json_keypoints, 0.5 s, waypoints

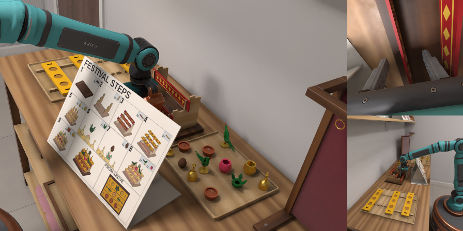R 686 250 810, 0 0 -100, 94 33 0, 64. Base. Camera 520 -745 1543, 23 78 -59, 97 -21 10
{"arm": {"points": [686.2, 249.6, 929.7, 646.4, 236.0, 809.8, 725.2, 263.8, 809.6]}, "base": [0.0, 0.0, 0.000]}

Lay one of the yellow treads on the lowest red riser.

{"arm": {"points": [650.5, 327.6, 991.7, 618.6, 301.2, 871.6, 682.9, 354.5, 871.8]}, "base": [0.0, -0.1, 0.000]}
